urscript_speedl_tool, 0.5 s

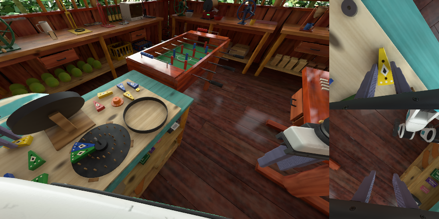R 334 365 98, 0 100 0, -99 0 16, 46. L -740 513 238, 0 100 0, -37 0 93, 34. Base. Head 9 49. Camera 556, 0 75 66, 100 0 0

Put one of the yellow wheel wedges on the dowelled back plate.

speedl(in_tool([0.000, 0.000, 0.000, 0.00, 0.00, 0.00]), a=5) # right
rq_move(164) # right
speedl(in_tool([0.010, -0.024, -0.083, 0.00, 0.00, 0.00]), a=5) # left
rq_move(207) # left
set_base([0.000, 0.000, 0.000])
set_head([0.00, 0.00])
